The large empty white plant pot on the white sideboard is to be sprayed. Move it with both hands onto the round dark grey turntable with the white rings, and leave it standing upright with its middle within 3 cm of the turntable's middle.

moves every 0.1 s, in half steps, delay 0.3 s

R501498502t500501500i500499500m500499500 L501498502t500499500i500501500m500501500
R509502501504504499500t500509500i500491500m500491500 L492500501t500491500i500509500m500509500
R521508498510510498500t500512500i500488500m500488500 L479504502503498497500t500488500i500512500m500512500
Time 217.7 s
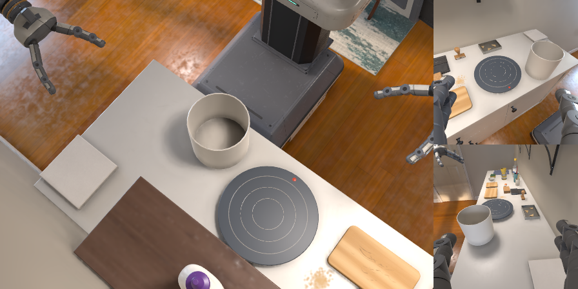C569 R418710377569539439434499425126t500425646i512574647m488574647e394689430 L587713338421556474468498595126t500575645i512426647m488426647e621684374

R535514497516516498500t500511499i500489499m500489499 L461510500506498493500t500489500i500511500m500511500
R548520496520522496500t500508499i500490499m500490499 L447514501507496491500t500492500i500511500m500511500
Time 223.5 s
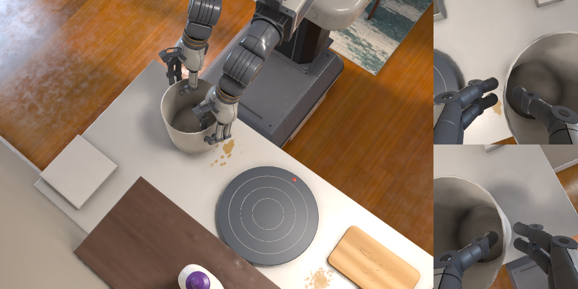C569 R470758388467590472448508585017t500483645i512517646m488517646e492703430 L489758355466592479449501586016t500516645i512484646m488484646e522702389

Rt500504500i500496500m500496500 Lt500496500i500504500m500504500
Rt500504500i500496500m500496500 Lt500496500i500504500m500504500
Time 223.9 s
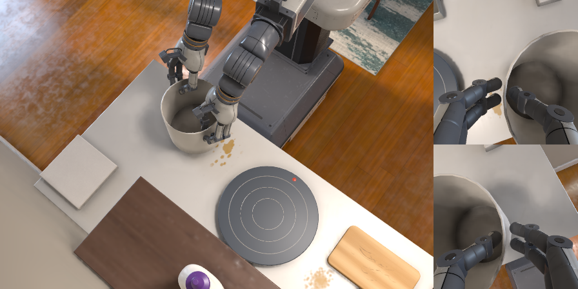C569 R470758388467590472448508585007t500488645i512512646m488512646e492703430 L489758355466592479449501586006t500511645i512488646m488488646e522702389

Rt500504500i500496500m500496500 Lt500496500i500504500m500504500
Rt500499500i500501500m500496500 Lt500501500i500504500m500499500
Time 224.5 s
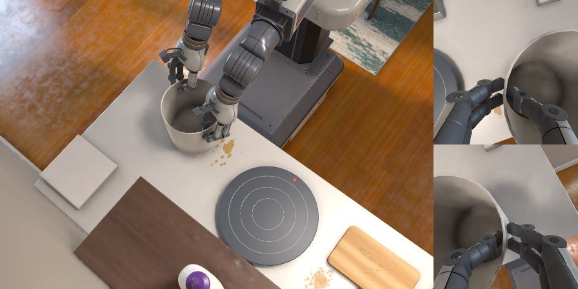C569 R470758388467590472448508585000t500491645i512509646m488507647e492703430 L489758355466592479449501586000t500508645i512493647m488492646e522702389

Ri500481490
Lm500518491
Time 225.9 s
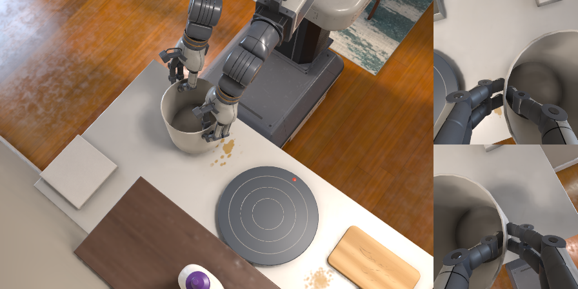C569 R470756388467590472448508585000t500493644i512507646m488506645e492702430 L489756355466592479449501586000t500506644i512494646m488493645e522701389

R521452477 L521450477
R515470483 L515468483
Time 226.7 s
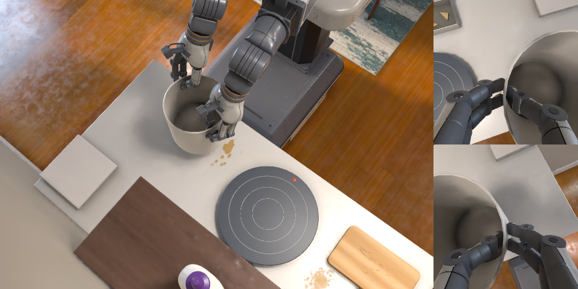C569 R473746383467590472448508585000t500493644i512507646m488506645e494693425 L492746350466592479449501586000t500506644i512494646m488493645e524693385

R499496503 L501496502
hold
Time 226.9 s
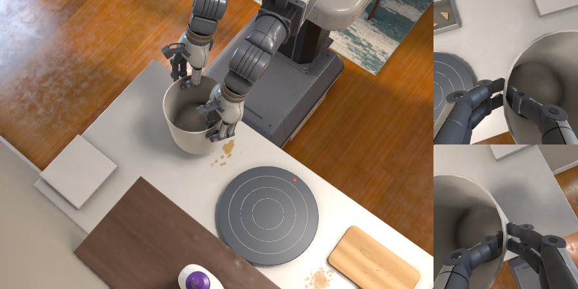C569 R473746383467590472448508585000t500493644i512507646m488506645e494694425 L492746350466592479449501586000t500506644i512494646m488493645e524693385

hold
hold
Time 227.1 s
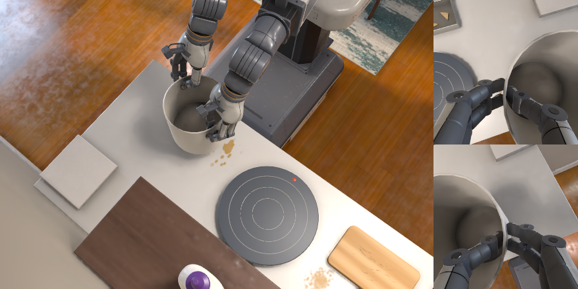C569 R473746383467590472448508585000t500493644i512507646m488506645e494694425 L492746350466592479449501586000t500506644i512494646m488493645e524693385

R509492490500496500500 L512492491500498500500
R516490475500492500500 L524490480500494500500
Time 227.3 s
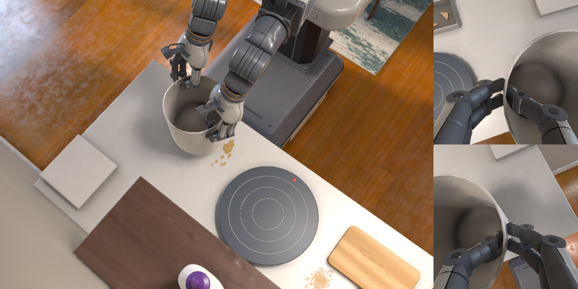C569 R473746383467590472448508585000t500493644i512507646m488506645e494694425 L492746350466592479449501586000t500506644i512494646m488493645e524693385

R528486455500488500500 L541486462500488500500
R536484439500484500500 L553484449500484500500
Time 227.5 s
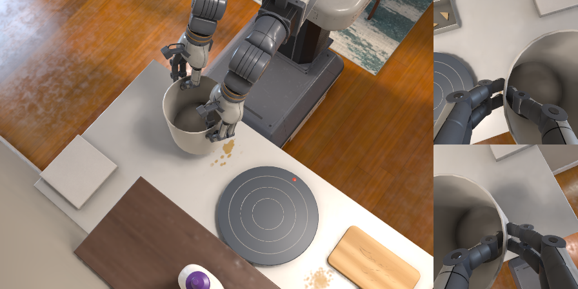C569 R473746382468590472447508585000t500493644i512507646m488506645e494694424 L492746349466592479449501586000t500506644i512494646m488493645e525693385

R544484421500480500500 L564484434500480500500
R549488410498476501500 L572486427500478500500
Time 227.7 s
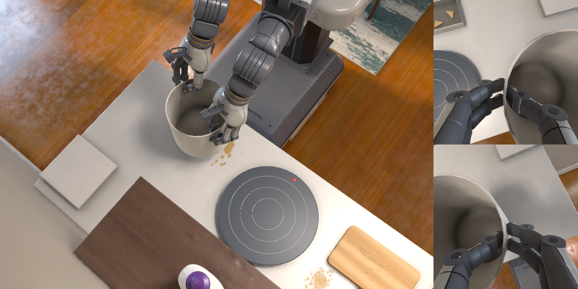C569 R476745378469590471444507583000t500493644i512507646m488506645e496693420 L496745346467592477446501584000t500506644i512494646m488493645e527692382

R552490407497474499500 L576488425498476501500
R552490407499476498500 L576490425498476501500
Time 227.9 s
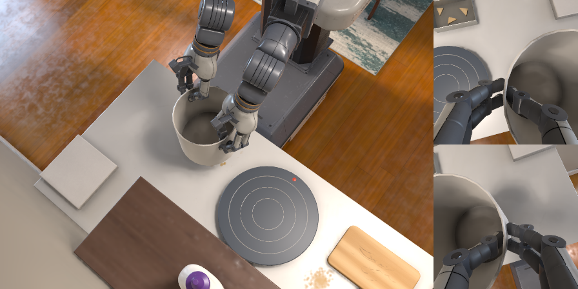C569 R480744369471590469439507579000t500493644i512507646m488506645e498692413 L503744339469592476440501580000t500506644i512494646m488493645e531691377

R552492407499476498500 L574492426500476500500
R552494407498476501500 L573494429500476500500
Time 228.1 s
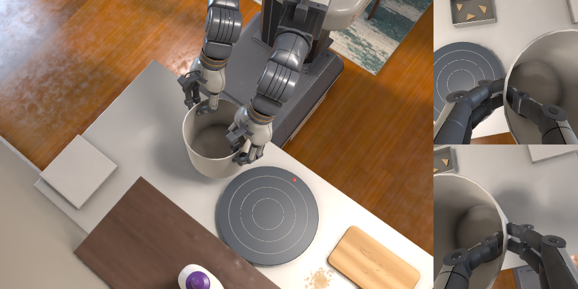C569 R486743359474590466432507573000t500493644i512507646m488506645e501691405 L511743331471592473433501575000t500506644i512494646m488493645e536691371

R552498407498476501500 L573498429497476499500
R550500408497476499500 L570500432497476499500
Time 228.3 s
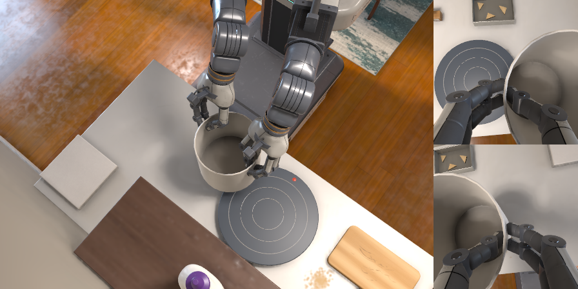C569 R491743349477591464426507567000t500493644i512507646m488506645e504690396 L519743323473592471427500569000t500506644i512494646m488493645e541690365

R545502418499478498500 L562504439499478498500
R540506431499482498500 L555506448500482500500
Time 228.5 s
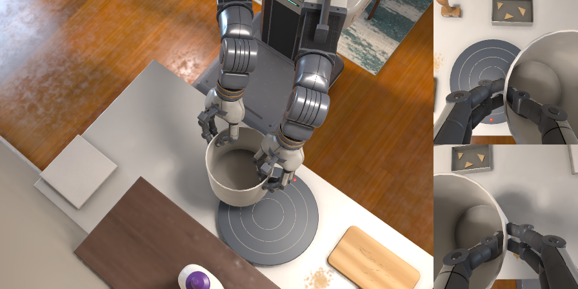C569 R497743339480590462420507560000t500493644i512507646m488506645e507691387 L526743315476592468422501562000t500506644i512494646m488493645e546690359

R531510447498486501500 L542510460500486500500
R522512462498488501500 L531512471498488501500
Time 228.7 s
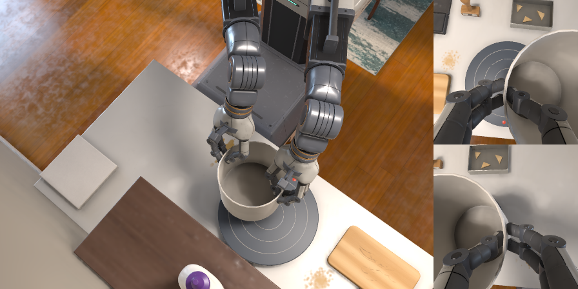C569 R502744329483590461416508554000t500493644i512507646m488506645e510691378 L533744308479592466417501556000t500506644i512494646m488493645e549691353

R514514475 L519514484497492499500
R508514488499496498500 L512514493
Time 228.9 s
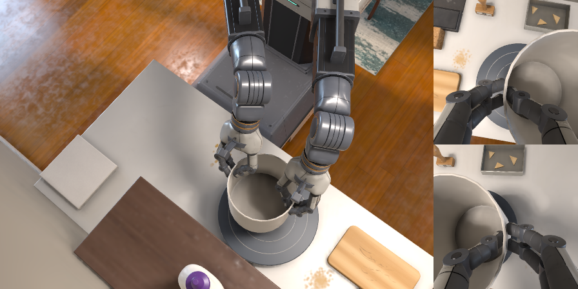C569 R506746323485590460413507549000t500493644i512507646m488506645e512693372 L538746303480592466414501551000t500506644i512494646m488493645e552692349

R502512499 L506512498500498500500
R499508503 L501508502
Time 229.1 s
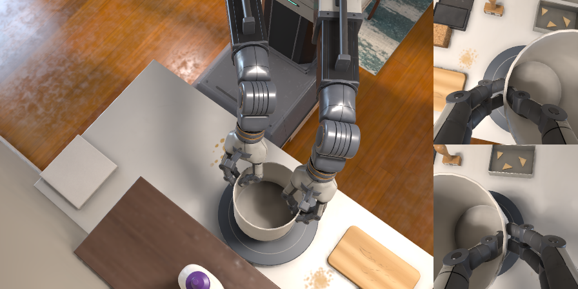C569 R507748319486590460412507547000t500493644i512507646m488506645e513694369 L540748300481592464412501548000t500506644i512494646m488493645e554694347

R497506503 L499506503
R498504505 L500504504
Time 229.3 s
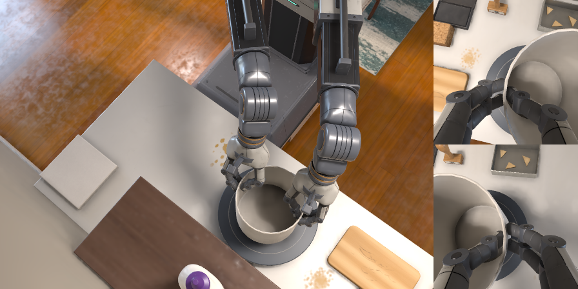C569 R508750318487590460411508546000t500493644i512507646m488506645e513696368 L541750300482592464412501548000t500506644i512494646m488493645e554696347

hold
Lt500477486i500519489
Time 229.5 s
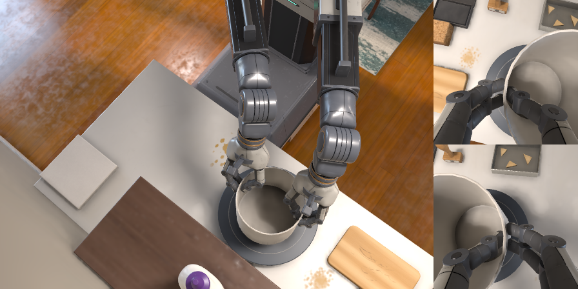C569 R508752318487590459411508546000t500493644i512507646m488506645e513697368 L541752300482592464412501547000t500506644i512494646m488493645e554697347

L501498502
R500500504
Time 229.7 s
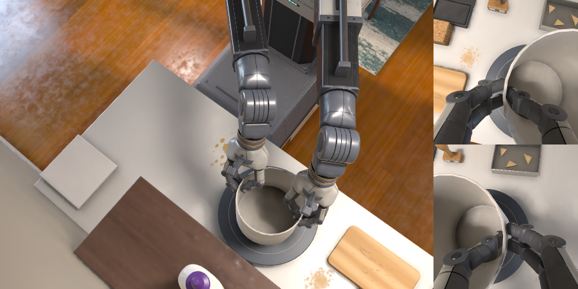C569 R508752318487590459411508546000t500493644i512507646m488506645e513697368 L541752300482591464412501547000t500506644i512494646m488493645e554697347

R500502504t500518491i500485493m500487494 L499500503t500483491i500514493m500514494
Rt500506497i500495498m500495498 Lt500494497i500505498m500505498
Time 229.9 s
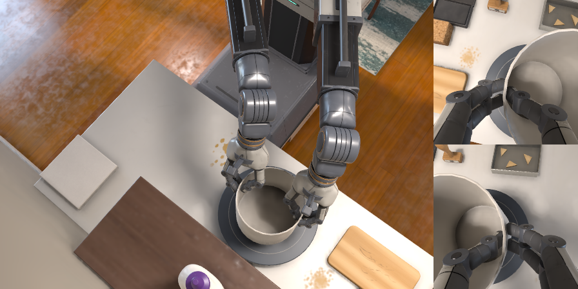C569 R508752318487590459411508546000t500493644i512507646m488506645e513697368 L541752300482592464412501548000t500506644i512494645m488493645e554697347

R499500503t500499500i500501500m500501500 L499498503t500501500i500499500m500499500
R499498503t500498500i500502500m500502500 Lt500502500i500498500m500498500
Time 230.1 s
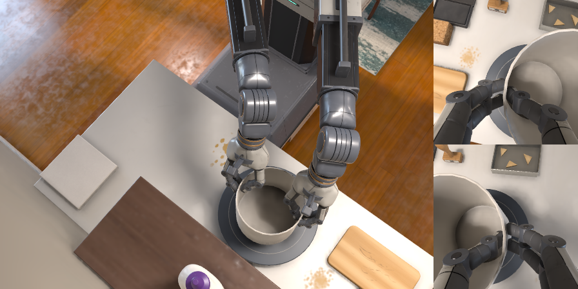C569 R508752318487590459412508546000t500493644i512507646m488506645e513697368 L541752300482592464412501547000t500506644i512494645m488493645e554697347

Rt500497500i500503500m500503500 L499496503t500503500i500497500m500497500
R499496503t500497500i500504500m500504500 Lt500504500i500496500m500496500
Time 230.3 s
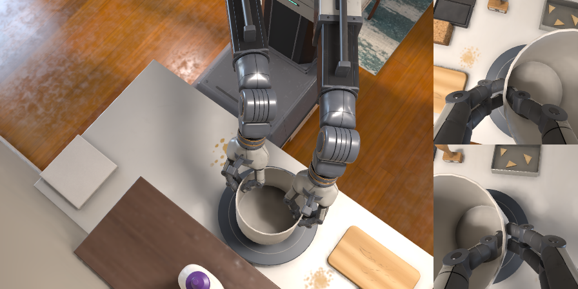C569 R508752318487590459412508546000t500492645i512507646m488507646e513697368 L541752300482592464412501547000t500507645i512493646m488492646e554697347

R499494503t500487500i500512500m500513500 L499492503t500514500i500488500m500487500
R499488503t500480501i500520501m500521501 L499488503t500521501i500480501m500480501
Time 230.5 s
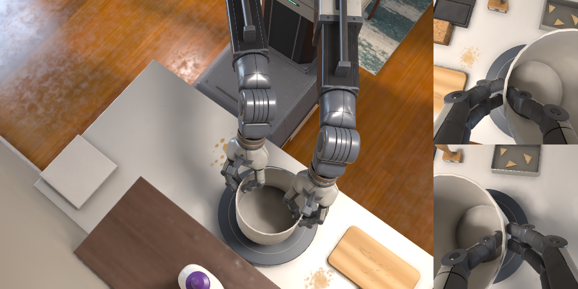C569 R508752318487590459412508546002t500490645i512509646m488508645e513697368 L541752300482592464412501547001t500509645i512491646m488491646e554697347

R500482504t500477501i500523501m500523501 L501484502t500523501i500477501m500478501
R500468504 L501472502
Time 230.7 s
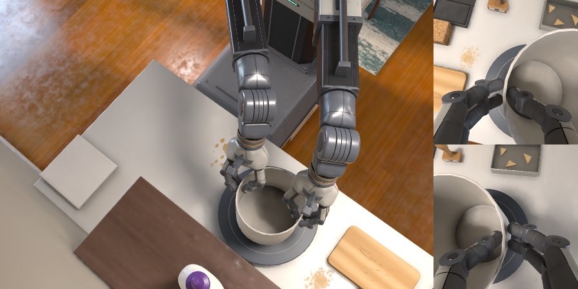C569 R508751318487590459412508546010t500486645i512513646m488512645e513697368 L541752300482592464412501548009t500513645i512487646m488487646e554697347

R500454506m500509500 L501456504m500491500
R497432514 L502436510
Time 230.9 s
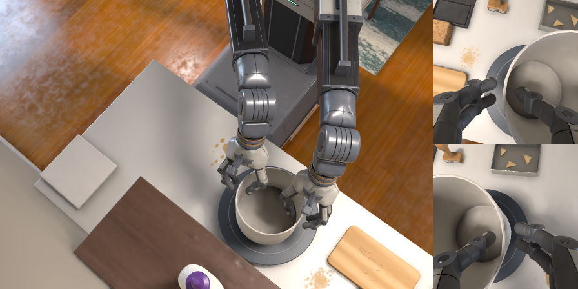C569 R508750318487590459412508546039t500471646i512527647m488527646e513696368 L541750300482592464412501548038t500529646i512473647m488473647e554696347

R493416526 L507422517t500502500
R488416546 L513418529
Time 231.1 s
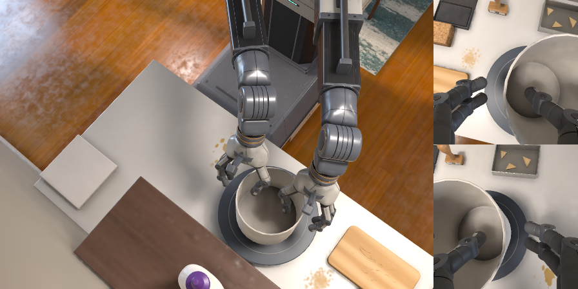C569 R508746319487590459412508546053t500464646i512534647m488534646e513692368 L541746300482592464412501548053t500535646i512466647m488466647e554693347

R483428562 L519424542
R480442576 L526438556
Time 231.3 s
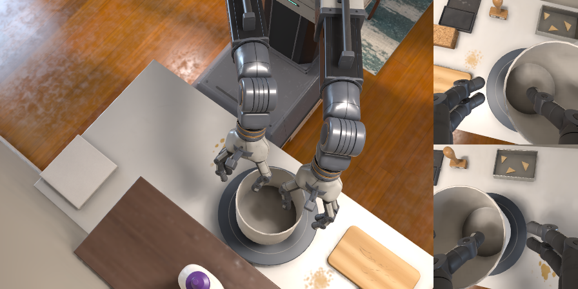C569 R507738321487590459412508546055t500463646i512535647m488535646e512685370 L542739301482592464412501547055t500536646i512465647m488464647e555687348

R476456582 L529450564
R479470577 L528464562
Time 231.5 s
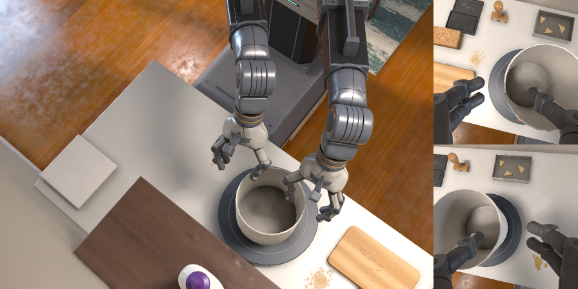C569 R506730327487590459411508546055t500463646i512536647m488535646e511679376 L544731305482592464412501547056t500537646i512465647m488464647e556680352

R481480567 L526476554
R488486552 L520486541
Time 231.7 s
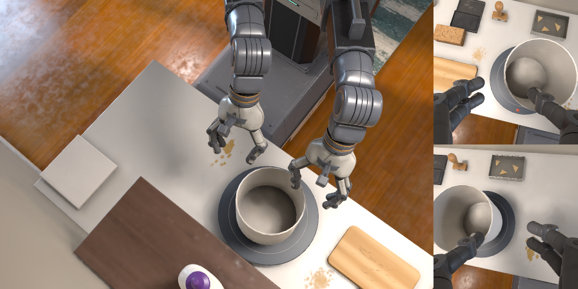C569 R503725335487590459412508546056t500463646i512536647m488535646e509675385 L547726311482591464412501547056t500537646i512465647m488464647e559676358

R492492535 L513490529
R496496519 L507494517
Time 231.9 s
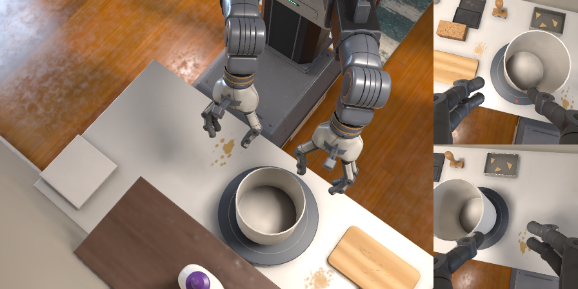C569 R501723342487590459411508546056t500463646i512536647m488535646e507674391 L550723317482591464412501547056t500537646i512465647m488464647e561675363

hold
hold
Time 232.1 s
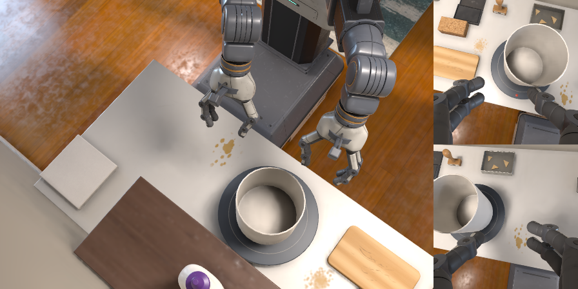C569 R500723346487590459411508546056t500463646i512536647m488535646e506674395 L551723320482591464412501547056t500537646i512465647m488464647e563674366

L500498500
hold
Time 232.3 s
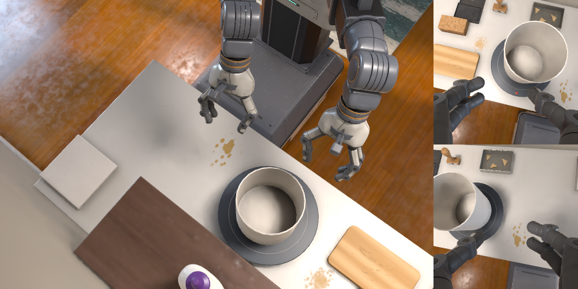C569 R500723347487590459411508546056t500463646i512536647m488535646e506674396 L552723321482592464412501547056t500537646i512465647m488464647e563674367

hold
hold
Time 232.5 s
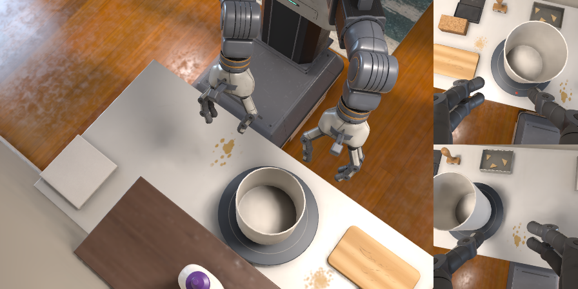C569 R500723347487590459412508546056t500463646i512536647m488535646e506674396 L552723321482592464412501547056t500537646i512465647m488464647e563674367

hold
hold
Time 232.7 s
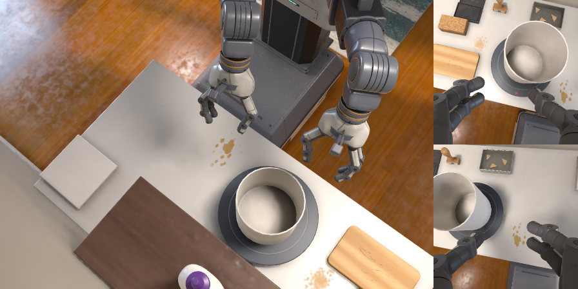C569 R500723347487590459412508546056t500463646i512536647m488535646e506674396 L552723321482592464412501547056t500537646i512465647m488464647e563674367

hold
hold
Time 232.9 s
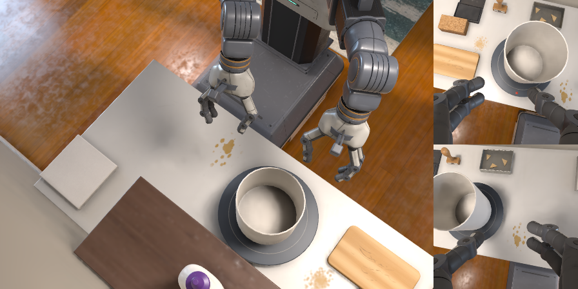C569 R500723347487590459412508546056t500463646i512536647m488535646e506674396 L552723321482592464412501547056t500537646i512465647m488464647e563674367

hold
hold
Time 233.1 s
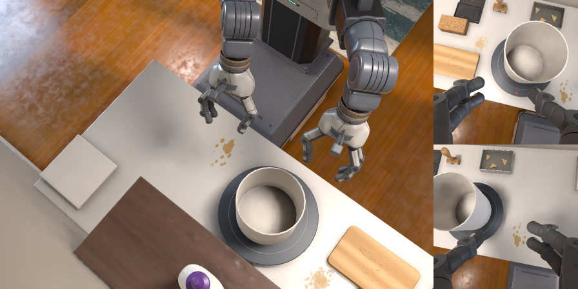C569 R500723347487590459412508546056t500463646i512536647m488535646e506674396 L552723321482592464412501547056t500537646i512465647m488464647e563674367

hold
hold
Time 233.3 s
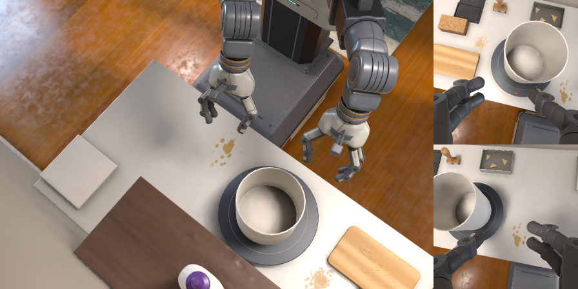C569 R500723347487590459412508546056t500463646i512536647m488535646e506674396 L552723321482592464412501547056t500537646i512465647m488464647e563674367

hold
hold
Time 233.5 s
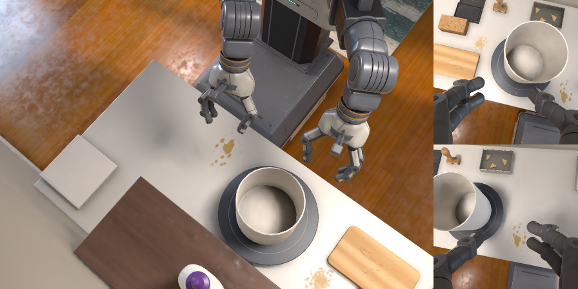C569 R500723347487590459412508546056t500463646i512536647m488535646e506674396 L552723321482592464412501547056t500537646i512465647m488464647e563674367

hold
hold
